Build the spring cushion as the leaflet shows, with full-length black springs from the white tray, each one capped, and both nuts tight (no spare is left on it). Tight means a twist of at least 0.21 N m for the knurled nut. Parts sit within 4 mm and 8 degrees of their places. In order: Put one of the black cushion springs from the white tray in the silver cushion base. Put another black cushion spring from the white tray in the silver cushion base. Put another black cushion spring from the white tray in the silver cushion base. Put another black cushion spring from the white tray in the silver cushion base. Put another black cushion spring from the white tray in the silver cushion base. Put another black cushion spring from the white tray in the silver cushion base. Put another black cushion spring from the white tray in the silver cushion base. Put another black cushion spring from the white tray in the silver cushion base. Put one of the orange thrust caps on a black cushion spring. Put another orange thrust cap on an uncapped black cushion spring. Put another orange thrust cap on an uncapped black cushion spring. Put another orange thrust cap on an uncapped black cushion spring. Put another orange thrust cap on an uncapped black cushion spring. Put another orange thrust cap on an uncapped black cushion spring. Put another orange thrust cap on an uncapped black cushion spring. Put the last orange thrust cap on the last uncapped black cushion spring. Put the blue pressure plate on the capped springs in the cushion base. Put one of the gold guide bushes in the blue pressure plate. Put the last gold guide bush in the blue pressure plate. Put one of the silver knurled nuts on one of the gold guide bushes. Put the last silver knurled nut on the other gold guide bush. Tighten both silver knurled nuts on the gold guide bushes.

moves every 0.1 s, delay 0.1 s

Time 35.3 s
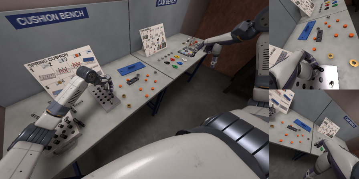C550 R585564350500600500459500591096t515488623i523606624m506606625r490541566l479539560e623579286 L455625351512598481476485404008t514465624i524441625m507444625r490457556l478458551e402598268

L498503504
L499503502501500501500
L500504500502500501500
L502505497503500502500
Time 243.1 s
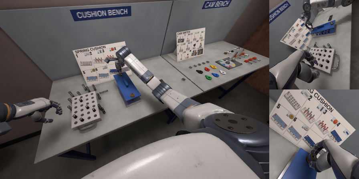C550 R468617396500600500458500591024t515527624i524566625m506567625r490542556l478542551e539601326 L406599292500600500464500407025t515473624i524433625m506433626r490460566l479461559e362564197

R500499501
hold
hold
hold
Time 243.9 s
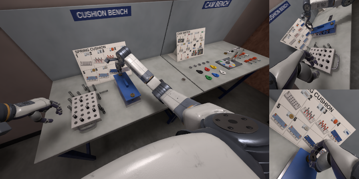C550 R469617396500600500458500591024t515527624i524566625m506567625r490542556l478542551e539600326 L406599292500600500464500407025t515473624i524433625m506433626r490460566l479461559e362564197

hold
hold
R500499499
hold
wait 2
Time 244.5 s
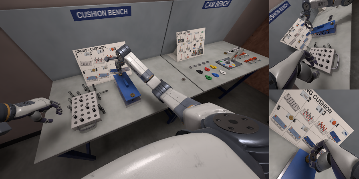C550 R469614396500600500458500591024t515527624i524566625m506567625r490542556l478542551e539599327 L406600292500600500464500407025t515473624i524433625m506433626r490460566l479461559e362564196

hold
R499500501
R499501502
R499502502
R500504501
R500505500
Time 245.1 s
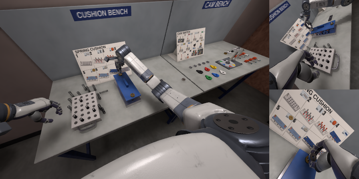C550 R468615396500600500458500591024t515527624i524566625m506567625r490542556l478542551e538599327 L406600292500600500464500407025t515473624i524433625m506433626r490460566l479461559e362564196

R500506500
R500506500
R500507500
R500500500
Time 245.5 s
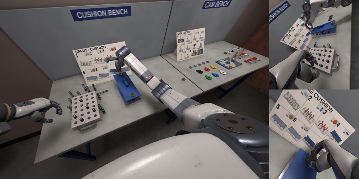C550 R468617396500600500458500591024t515527624i524566625m506567625r490542556l478542551e538600326 L406599292500600500464500407025t515473624i524433625m506433626r490460566l479461559e362564197

hold
hold
hold
hold
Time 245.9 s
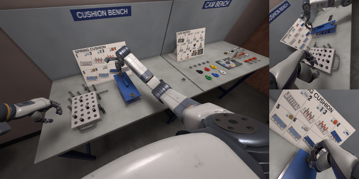C550 R468616396500600500458500591024t515527624i524566625m506567625r490542556l478542551e538600326 L406600292500600500464500407025t515473624i524433625m506433626r490460566l479461559e362564196

hold
R500500500
R500497500
R500494500501501500500
R500493500
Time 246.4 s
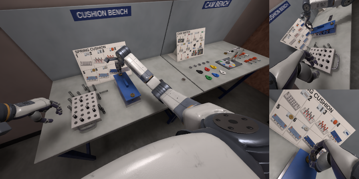C550 R468616396500600500458500591024t515527624i524566625m506567625r490542556l478542551e538600326 L406599292500600500464500407025t515473624i524433625m506433626r490460566l479461559e362564196

R500496500
hold
hold
hold
hold
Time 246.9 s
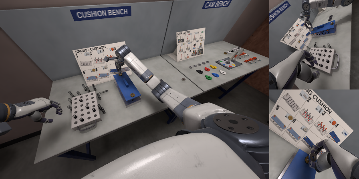C550 R468615396500600501459499591024t515527624i524566625m506567625r490542556l478542551e538599327 L406599292500600500464500407025t515473624i524433625m506433626r490460566l479461559e362564196

hold
R500500499
R499500498
R499502498
R499504499
R500506499
R500506500
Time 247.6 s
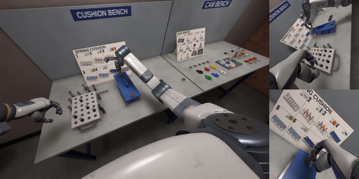C550 R468616396500600501459499591024t515527624i524566625m506567625r490542556l478542551e538600326 L406599292500600500464500407025t515473624i524433625m506433626r490460566l479461559e362564197

R500506500
R500506500
R500500500
hold
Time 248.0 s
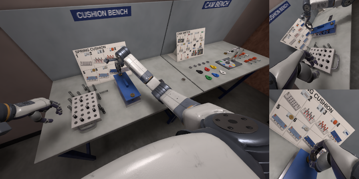C550 R468617396500600501459499591024t515528624i524566625m506567625r490542556l478542551e538601326 L406599292500600500464500407025t515473624i524433625m506433626r490460566l479461559e362564197

hold
hold
hold
hold
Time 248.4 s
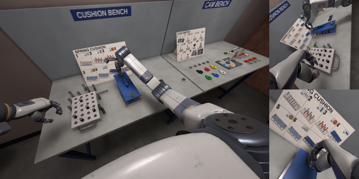C550 R468616396500600501459499591024t515528624i524567625m506567625r490542556l478542551e538600326 L406600292500600500464500407025t515473624i524433625m506433626r490460566l479461559e362564197

hold
R500497500
R500494500499500500500
R500494501
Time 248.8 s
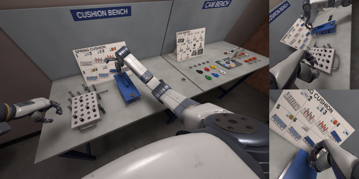C550 R468616396500600501459500591024t515528624i524566625m506567625r490542556l478542551e538600326 L406599292500600500464500407025t515473624i524433625m506433626r490460566l479461559e362564197

hold
R500499500
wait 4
R501500499
R502500497
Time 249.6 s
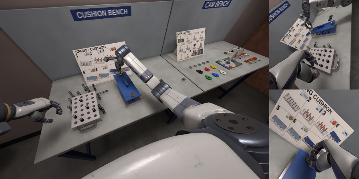C550 R468615396500600500459500591024t515528624i524566625m506567625r490542556l478542551e538600326 L406599292500600500464500407025t515473624i524433625m506433626r490460566l479461559e362564196

R502501496
hold
R500503499
R500504500
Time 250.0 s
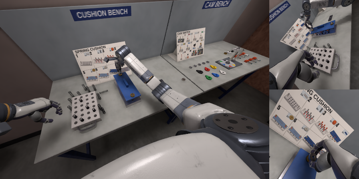C550 R468615395500600500459500591024t515528624i524566625m506567625r490542556l478542551e538600326 L406599292500600500464500407025t515473624i524433625m506433626r490460566l479461559e362564197

R500506500
R500505500
R500505500
R500506500
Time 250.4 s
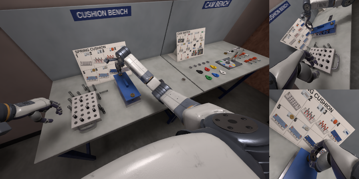C550 R468616395500600500459500591024t515528624i524566625m506567625r490542556l478542551e539601326 L406599292500600500464500407025t515473624i524433625m506433626r490460566l479461559e362564197

R500500500
hold
hold
hold
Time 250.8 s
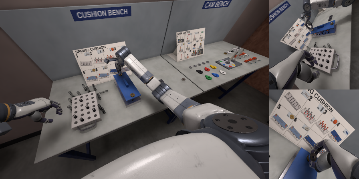C550 R468616395500600500459500591024t515527624i524566625m506567625r490542556l478542551e539601326 L406600292500600500464500407025t515473624i524433625m506433626r490460566l479461559e362564196

hold
hold
R500499500
R500498501
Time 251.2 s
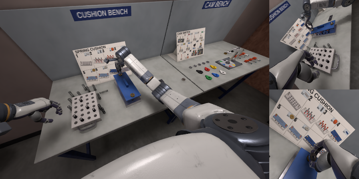C550 R468616395500600500459500591024t515528624i524566625m506567625r490542556l478542551e539601326 L406599292500600500464500407025t515473624i524433625m506433626r490460566l479461559e362564197

R501498502
R502498503
hold
hold
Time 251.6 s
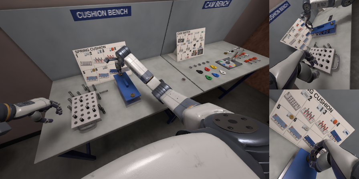C550 R469616395500600500459500591024t515528624i524567625m506567625r490542556l478542551e539600326 L406599292500600500464500407025t515473624i524433625m506433626r490460566l479461559e362564196

R500500500
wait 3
R499501500
R499502500
R499503500
R500503500
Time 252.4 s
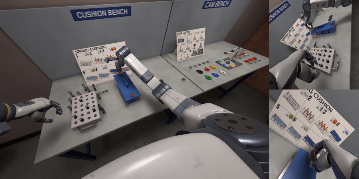C550 R469616395500600500459500591024t515528624i524567625m506567625r490542556l478542551e539601326 L406599292500600500464500407025t515473624i524433625m506433626r490460566l479461559e362564196

R500504500
R500504500
R500504500
R500504500
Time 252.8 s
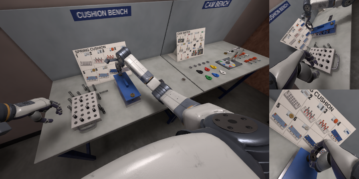C550 R469618395500600500459500591024t515528624i524567625m506567625r490542556l478542551e539601325 L406599292500600500464500407025t515473624i524433625m506433626r490460566l479461559e362564196

R500504500
R500504500
hold
hold
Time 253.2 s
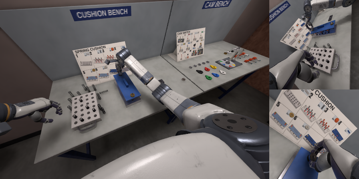C550 R469619395500600500459500591024t515527624i524566625m506567625r490542556l478542551e539602325 L406599292500600500464500407025t515473624i524433625m506433626r490460566l479461559e362564196

R500500500t500511497i499494499m501495498
R500499500t500504499i500498499m500498499
Rt500499500i500501500m500501500
Rt500497500i500503500m499503500
Rt500495500i500505500m500505500
Rt500493500i500507500m500506500r500500503l500498504
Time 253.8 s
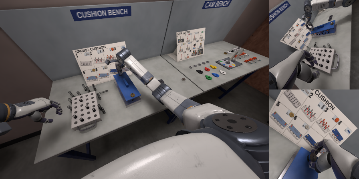C550 R469619395500600500459500591031t514524624i524570625m505570625r490542556l478542551e539602325 L406599292500600500464500407025t515473624i524433625m506433626r490460566l479461559e362564197

Rt501495500i500504500m501504500r500499504l500499503
R500499500t501498500r500500505l501498506
R504487500r500500504l500500503
R509472501t500499500i500501500m500501500r500500503l500500503
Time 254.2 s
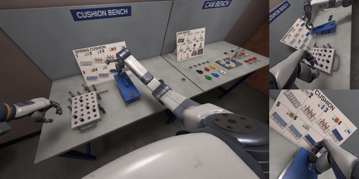C550 R469618395500600500459500591039t515520624i524574625m506574625r490542562l478540556e539601325 L406600292500600500464500407025t515473624i524433625m506433626r490460566l479461559e362564196

R526469502501499500500r500500502l500500502
R543478502r500500502
R557492502500498499500t500499500
R560499503499498500500r500499501l501500501
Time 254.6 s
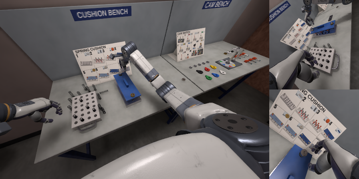C550 R483609396500600501458499591041t515519624i524575625m506575625r490542564l478540558e549600327 L406600292500600500464500407025t515473624i524433625m506433626r490460566l479461559e362564197

R560504503499498500500r500499501
R560507503
R560508503500498500500r500499501l500499501
R560509503
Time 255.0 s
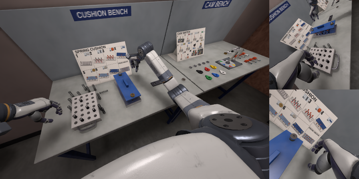C550 R506611397500600500456500590041t515518624i524575625m506575625r490541565l479540559e566603323 L406600292500600500464500407025t515473624i524433625m506433626r490460566l479461559e362564196

R559510503500498500500
R559511503
R559511503
R560511503500499499500
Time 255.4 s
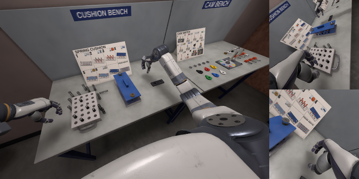C550 R528615398500600500454500589041t515518624i524575625m506575625r490540566l478539560e581603316 L406599292500600500464500407025t515473624i524433625m506433626r490460566l479461559e362564196

R560512503500498500500
R560512503500498500500
R559512503500498500500
R559512503
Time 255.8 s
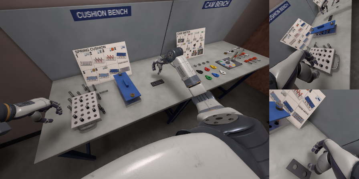C550 R550619399500600501452500588041t515518624i524575625m506575625r490540566l478539560e594601309 L406599292500600500464500407025t515473624i524433625m506433626r490460566l479461559e362564196

R559513503500499500500
R560513503500499500500
R559513503500498500500
R559513503
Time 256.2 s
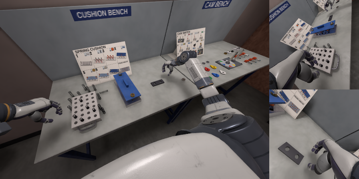C550 R572624400500600501450499587041t515518624i524575625m506575625r490540566l478539560e602598303 L406599292500600500464500407025t515473624i524433625m506433626r490460566l479461559e362564196

R559514503500498499500
R558515503
R558515503
R557516503500499500500
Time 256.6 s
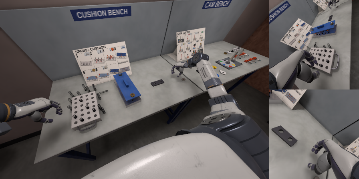C550 R595630401500600500449500586041t515518624i524575625m506575625r490540566l478539560e606595302 L406599292500600500464500407025t515473624i524433625m506433626r490460566l479461559e362564196

R552516502
R545517502500499500500
R531517501500499499500
R518516501
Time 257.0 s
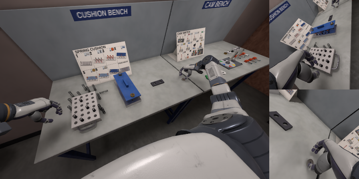C550 R612636402500600500447499585041t515518624i524575625m506575625r490540566l478539560e606592305 L406599292500600500464500407025t515473624i524433625m506433626r490460566l479461559e362564196

R507511501
hold
hold
hold
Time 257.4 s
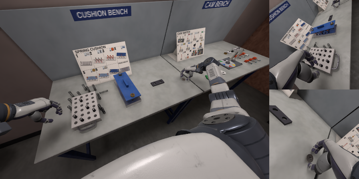C550 R614639402500600501447500585041t515518624i524575625m506575625r490540566l478539560e605592306 L406599292500600500464500407025t515473624i524433625m506433626r490460566l479461559e362564197

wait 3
R500505499
R500510498
R500512498
R500510500t500505500i500495500m500495500
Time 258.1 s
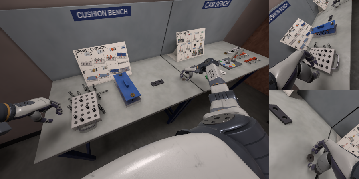C550 R614641402501600500447500585041t515518624i524575625m506575625r490540566l478539560e605593305 L406599292500600500464500407025t515473624i524433625m506433626r490460566l479461559e362564197

R500508500
R499507500t500505500i500495500m500495500
Rt500504500i500496500m500495500
Rt500504500i500496500m500495500
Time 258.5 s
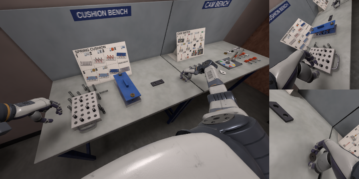C550 R614644401500600501447500585031t515523624i524569625m506570625r490540566l478539560e604594305 L406600292500600500464500407025t515473624i524433625m506433626r490460566l479461559e362564196

Rt500504500i500496500m500495500
Rt500499500i500495500m500500499
Rt500504499i500499500m500498499
Rt501510498i499498499m500496498r500500498l501501498
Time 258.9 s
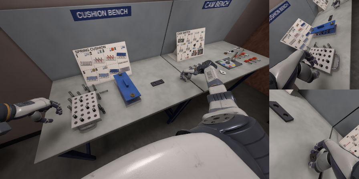C550 R614644402501600501447500585028t515524625i524566626m506567625r490540566l478539560e604594306 L406600292500600500464500407025t515473624i524433625m506433626r490460566l479461559e362564197

Rt501515496i499496498m500494498r500500497
R498491499500499500500t501511498i499496499l501501497
R492476496500498500500r500500497
R480464490500495500500r500500497l501500498
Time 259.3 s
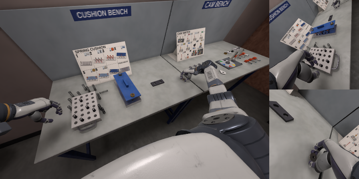C550 R613643401501600500447500585025t515526624i524566625m506567625r490540563l479540557e605593304 L406599292500600500464500407025t515473624i524433625m506433626r490460566l479461559e362564196

R465464481500491500500l500500498
R454470475499488501500m500494498r500500497l500500498
R448475473499487501500t500512497i500494498m500493498l500500498
R446479473499486501500t500513497r500501497l500501498
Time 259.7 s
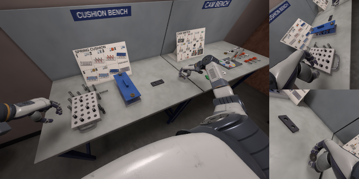C550 R600630394501600500437500578025t515526624i523566625m507567625r490540560l479540554e610594297 L406599292500600500464500407025t515473624i524433625m506433626r490460566l479461559e362564197

R444483472500486500500t501514496i499494498m499492497l500501498
R444484471500486501500r500501498l500501498
R444485470499486501500r500501498l500501498
R444486471499485501500m500492498r500501499
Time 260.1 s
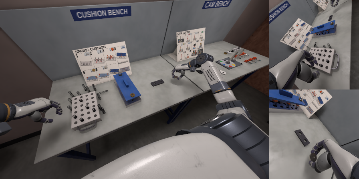C550 R579623384501600501424500565025t515526624i523566625m506566625r490541557l478541552e611597293 L406600292500600500464500407025t515473624i524433625m506433626r490460566l479461559e362564197

R443488471499485501500
R444488472500486501500r500502499
R444489472500486501500
R444489471500485500500
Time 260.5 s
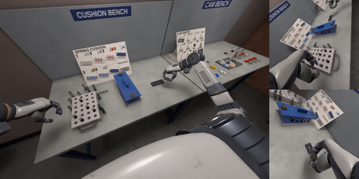C550 R558618373500600501413500550025t515526624i523566625m506566626r490543556l478542551e609599293 L406600292500600500464500407025t515473624i524433625m506433626r490460566l479461559e362564196

R444491471499485500500
R443491471499486501500
R443492471499486501500
R443492471500486501500
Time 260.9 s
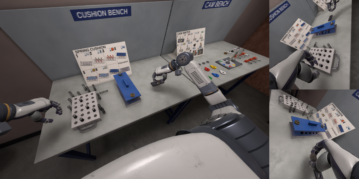C550 R537615362500600500406500533025t515526624i523566625m506566626r490543556l478542551e604600299 L406599292500600500464500407025t515473624i524433625m506433626r490460566l479461559e362564197

R443493471500485501500
R443495471500485501500
R443496471500485500500
R446498473500487500500e462513519
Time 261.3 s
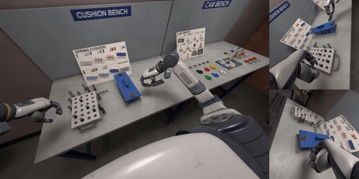C550 R515613351500600500401500514025t515526624i523566625m506566626r490543556l478542551e593603307 L406599292500600500464500407025t515473624i524433625m506433626r490460566l479461559e362564197

R451501475500488500500e463513516
R462504480499490501500e470512510
R474507486500493501500
R486507492500496501500
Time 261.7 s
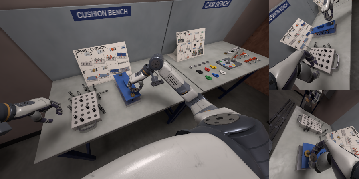C550 R498613342500600500400500499025t515526624i523566625m506566626r490543556l478542551e582607312 L406600292500600500464500407025t515473624i524433625m506433626r490460566l479461559e362564197

R494504497
hold
hold
hold
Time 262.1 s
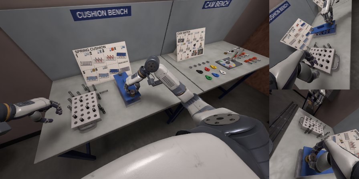C550 R495615341500600500400500496025t515526624i523566625m506566626r490543556l478542551e581608312 L406599292500600500464500407025t515473624i524433625m506433626r490460566l479461559e362564197

hold
hold
Rt500514497m500491496
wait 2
R500500499502500499500
